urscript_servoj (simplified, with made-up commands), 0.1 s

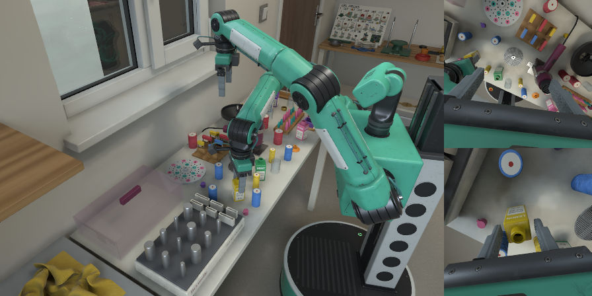R joints 129 -10 -110 78 -47 76 -129, 492 188 68, 1 0 -100, 42 -91 1, 53. L joints 147 -2 -130 52 -24 103 -140, 578 -3 335, 0 0 -100, 0 -100 0, 110. Torso joints 335. Base. Camera 378 1016 783, 17 -81 -56, -98 -20 0
right: servoj([2.2430, -0.1818, -1.9262, 1.3554, -0.8132, 1.3299, -2.2552])
right: rq_move(131)
left: servoj([2.5708, -0.0341, -2.2615, 0.9115, -0.4224, 1.7971, -2.4385])
left: rq_move(0)
set_torso([0.335])
set_base([0.000, 0.000, 0.0000])

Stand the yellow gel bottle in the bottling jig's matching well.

right: servoj([2.2411, -0.1831, -1.9265, 1.3510, -0.8128, 1.3328, -2.2576])
right: rq_move(180)
